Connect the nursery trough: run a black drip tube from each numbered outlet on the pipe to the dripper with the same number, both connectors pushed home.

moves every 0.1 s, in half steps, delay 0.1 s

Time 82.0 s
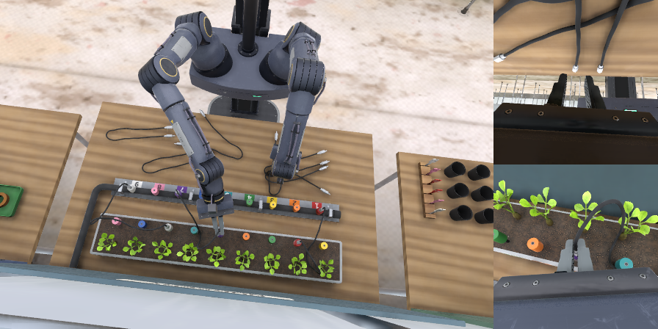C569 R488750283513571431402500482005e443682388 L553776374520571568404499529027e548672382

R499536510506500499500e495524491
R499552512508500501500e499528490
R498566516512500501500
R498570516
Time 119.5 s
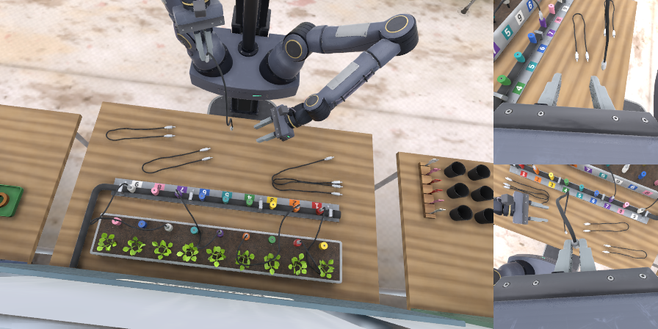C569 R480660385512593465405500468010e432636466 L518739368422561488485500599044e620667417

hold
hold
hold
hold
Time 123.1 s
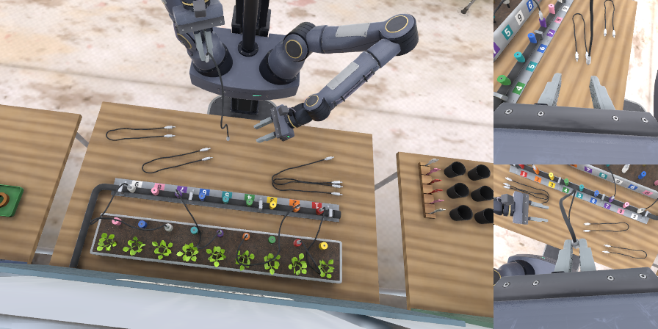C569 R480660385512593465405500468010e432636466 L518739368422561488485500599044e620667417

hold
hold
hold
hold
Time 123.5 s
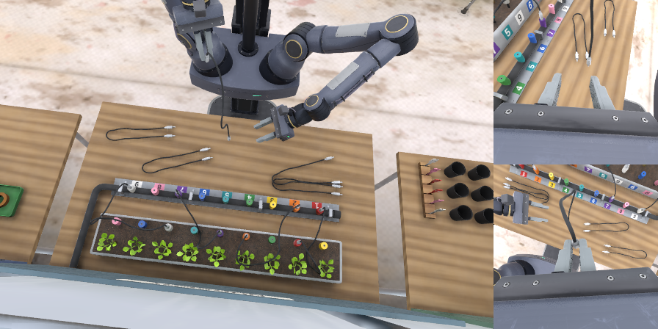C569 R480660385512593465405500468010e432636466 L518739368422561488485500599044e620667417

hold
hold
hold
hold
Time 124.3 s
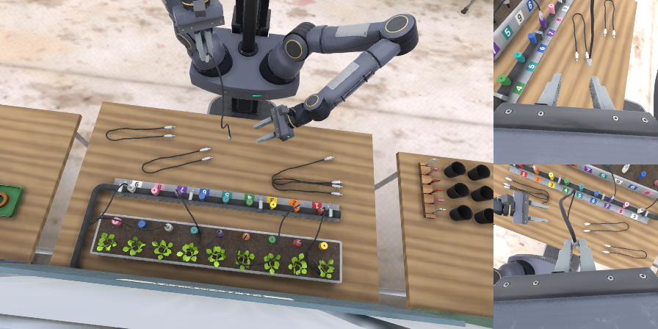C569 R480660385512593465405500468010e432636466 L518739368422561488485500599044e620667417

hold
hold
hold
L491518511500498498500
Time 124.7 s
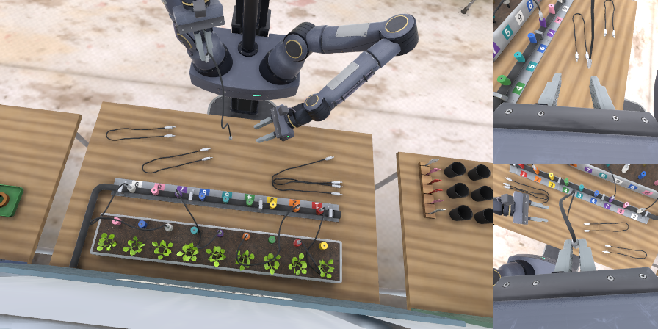C569 R480660385512593465405500468010e432636466 L518739368422561488485500599044e620667417

L480538520500496498500
L463556529500494498500
L449564530502490498500
L437564526502488496500
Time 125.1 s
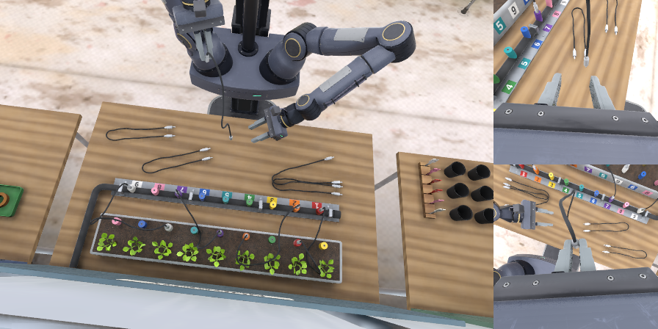C569 R480660385511593465405500468010e432636466 L512748372423562486482500598044e617669412

L430556518500488496500
L430540508500492496500
L439524499500496498478
L457512495
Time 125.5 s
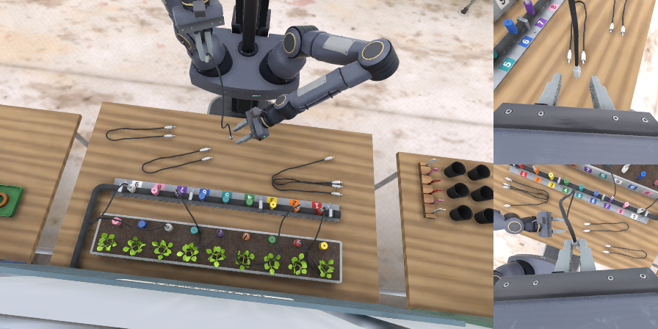C569 R479660385512593465405500468010e432636466 L498759375426564481475500597044e601669395

L473504495
L488500497
hold
L500498502
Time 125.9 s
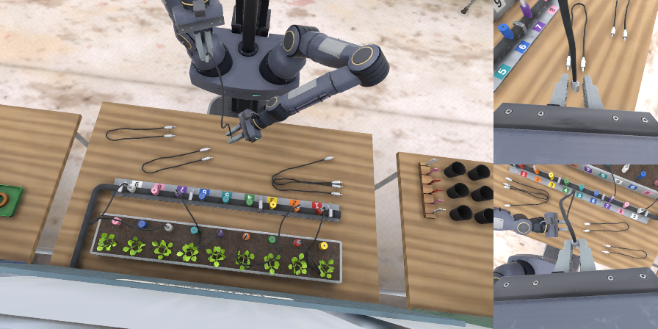C569 R480660385512593465405500468010e432636466 L493760374426564480475500597022e593669390

L500498502500500500478
hold
hold
hold
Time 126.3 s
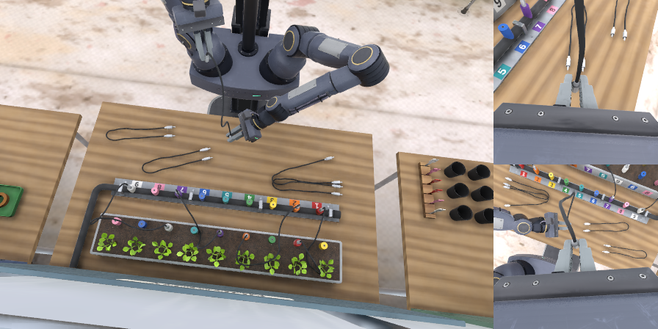C569 R480660385512593465405500468010e432636466 L493760374426564480475500597011e593669390

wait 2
R496514486498504498500 L499496474500490498500
R492530467494508499500 L497494442502480496500
R488546447488516499500 L495492410502466496500
R486556435484520500500 L497490390502454496500
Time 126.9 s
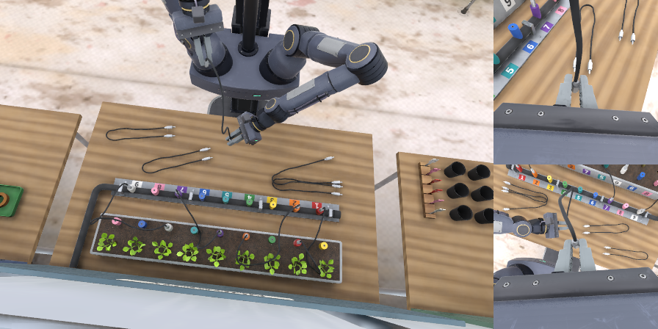C569 R479663381511592463404500471010e433635465 L492760368428565476468500595011e590667390

R486560431480524498500 L496488380500448496500
R484560431477526497500 L496488380498444498500
R484560431477526495500 L496492380496440500500e401484498
R486558431479524494500 L496498384494440503500e400500492
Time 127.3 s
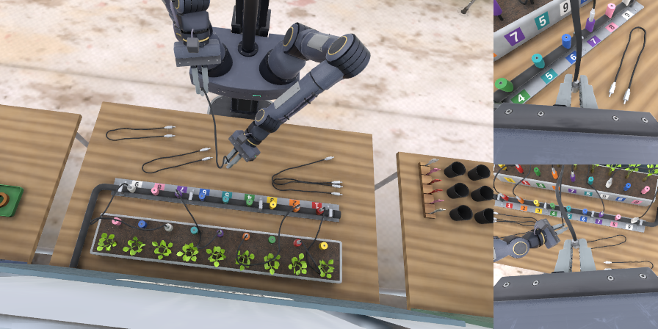C569 R476676366504586449401498488010e434635463 L491758342443567452436500577011e572660390

R488554437483518496500 L498510398493444505500
R490546449488512497500e531492474 L498522418493454505500
R492532465492506499500 L500528448494470503500
R497518478 L501528474496486500500
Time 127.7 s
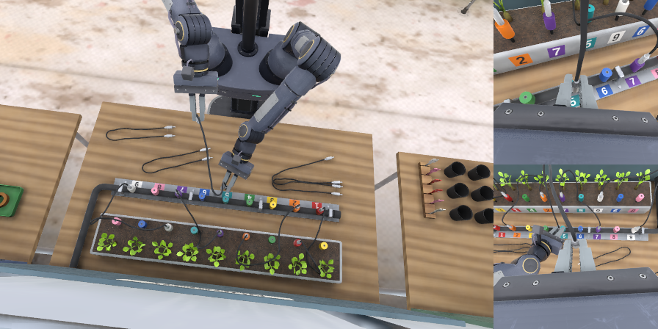C569 R473689352499580440400500502010e439634458 L491760320464563431411500546011e554663387

R497508490 L501518492
R500502498
hold
hold
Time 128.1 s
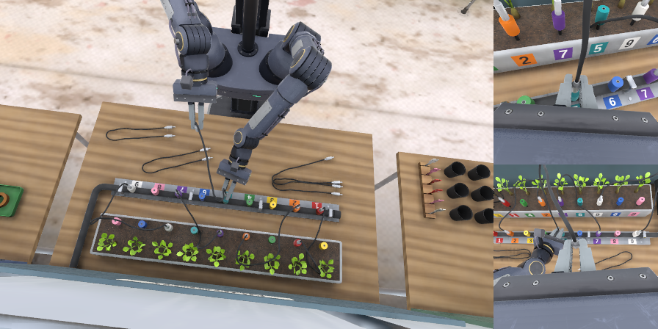C569 R472691349499579438400500503010e441633457 L490764316469561428408500540011e550667385

L500500502
hold
R502498502
R504496502
hold
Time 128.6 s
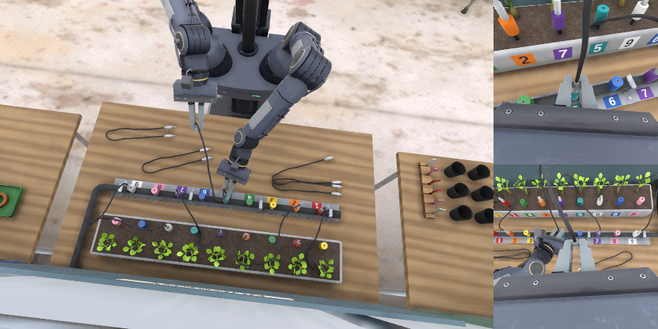C569 R472691349499579438400500503010e442633456 L490764316469561428408500540011e550667385

hold
hold
hold
L500508498
L499518494
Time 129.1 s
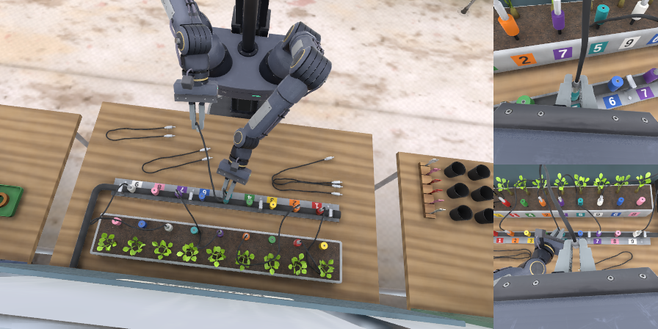C569 R472691349499579438400500503010e442633456 L490764316469561428408500540011e550667385

L499520494
L500516498
L500514504
L503516508502500500500
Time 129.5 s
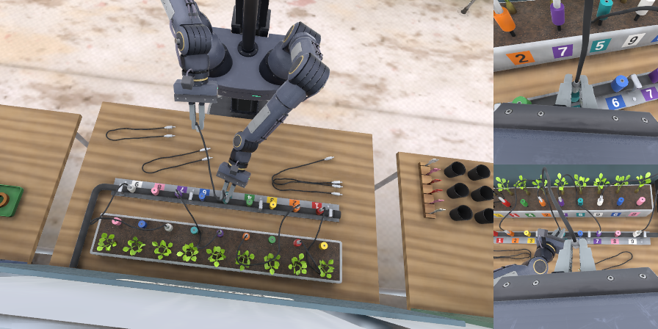C569 R472691349499579438400500503010e442633456 L490768315469561427408501540011e550670382

L503514508504500500500
hold
hold
L503520510506500499500
L506530513508500497500
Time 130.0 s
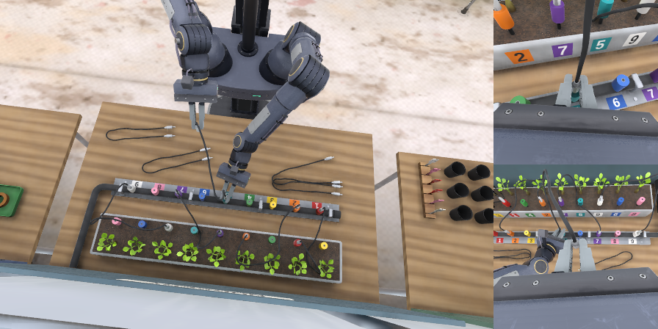C569 R472691349499579438400500503010e442633456 L490769315469561427408500540011e550671381

L506542515
L506550519510502497500
L506546519512502497500
L506542519
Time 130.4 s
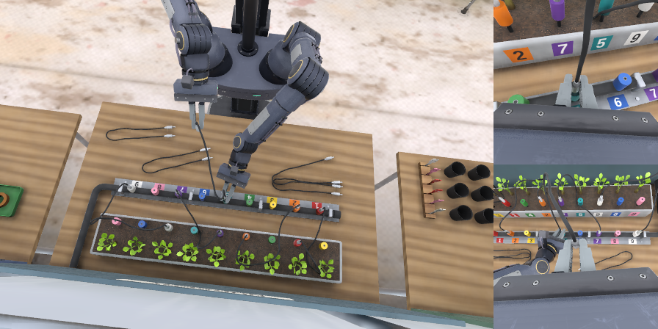C569 R472691349499579438400500503010e442633456 L490771315469560427408500540011e550673380

L504528514510500497500
L503516510506500497500
L503512510
hold
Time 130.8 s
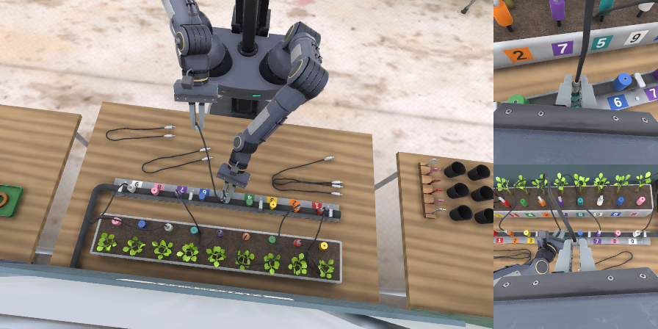C569 R472691349499579438400500503010e442633456 L490771315469561427408500540011e550673381

hold
hold
L503504506502500500500
L502496502500500500513
L500494502
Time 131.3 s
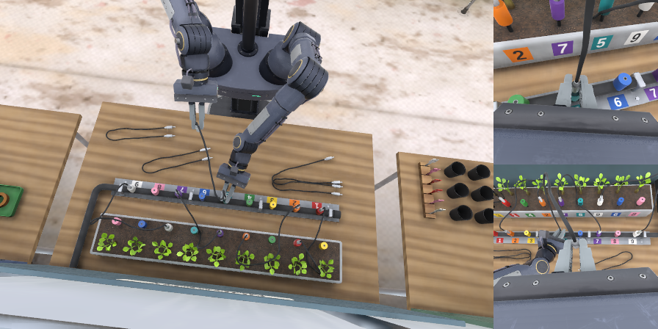C569 R472691349499579438400500503010e442633456 L490771315469561427408500540011e550673381

hold
hold
hold
R500500502
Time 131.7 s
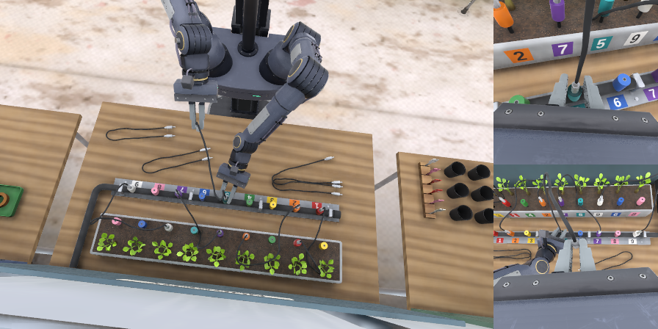C569 R472691349499579438400500503010e442633456 L490770315469561427408500540024e550672381

L505498505
L517484522
L533470542
L563462559498502498500e561456525
R502500500 L589464568497506492500e580454533
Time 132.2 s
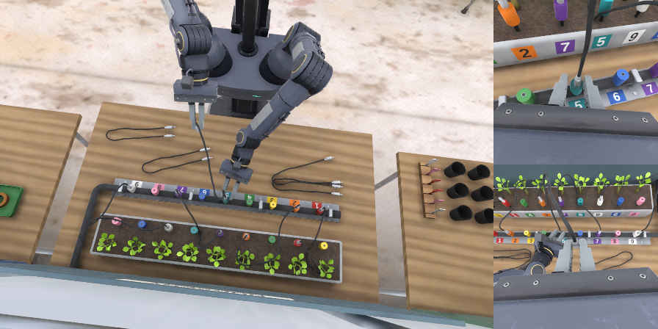C569 R472691349499579438400500503010e442633456 L493767319469561427408501540024e553668383

R500502480 L607472570494512485500e585454540
R495506456500498500500 L613482567491520479500
R492518434500494500500 L616490561489522475500
R491532421498492500500 L618496558491522473500
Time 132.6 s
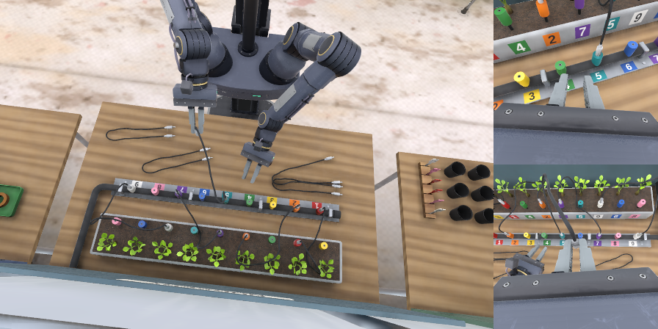C569 R472692344499579438400500502010e444633453 L515761333468561427413511547024e571658392

R490542417498492500500 L618500557501520474500
R491546421498492500500 L619504552515520476500
R489550425498492500500 L617508549529520476500
R489556425498492500500 L621512548539522473500
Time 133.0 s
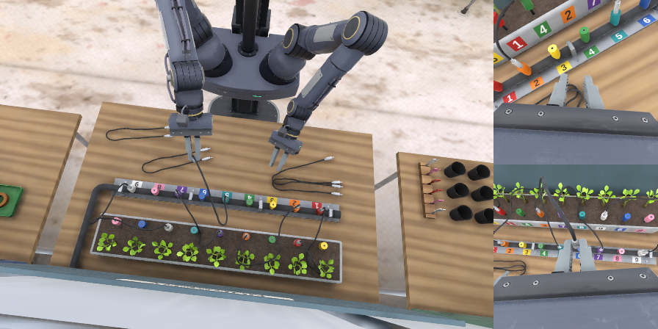C569 R470700326502579439400500496010e451636437 L540761345469567433425526561024e587651405

R489560429498492498500 L614514545542524467500
R490564431498492498500 L607516540546526460503
R490566435498492500500 L587516534545526456500
R490572437498492500500 L574516527542524451500
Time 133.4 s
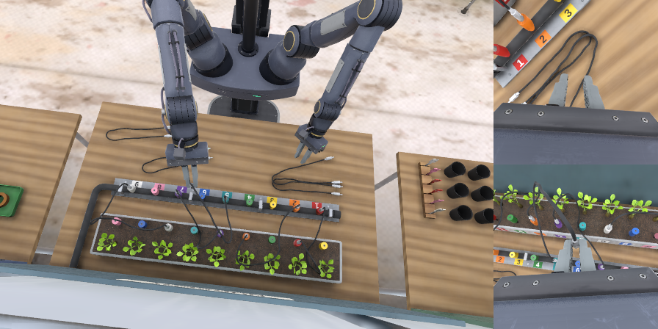C569 R468714310506578438400500491010e452643420 L564764355478590461443520580024e593646418

R493574440498494500500 L563516523540522447500
R491576445498494500500 L557516519538518443500
R492578451498494498500 L550518516535516441500
R493580457498494498500 L544518513533512442500
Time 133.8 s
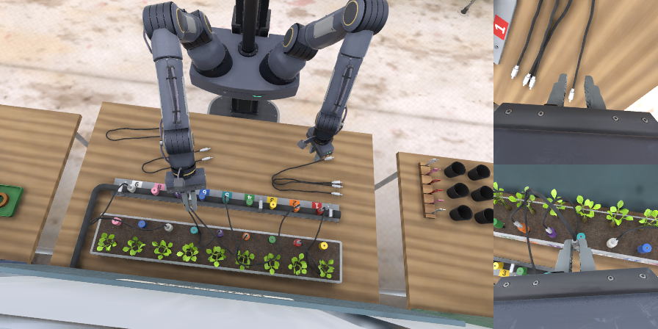C569 R466730297509578438401500485010e451655405 L578768360510599492463511592027e582646410

R496572466 L535518510530508448500
R497560478498498500500 L525520507525506457500
R499548488 L519524508517502470500
R497532494 L513524507508500483500
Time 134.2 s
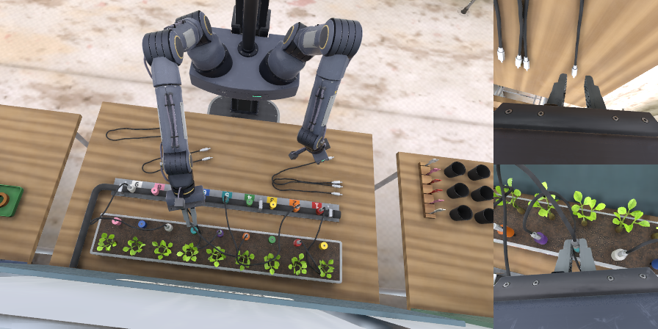C569 R465746289511578438402500482010e449666396 L587772363545588512472502596027e566653396

R500512498 L507514505
hold
R500498502 L500500500500500500500
hold
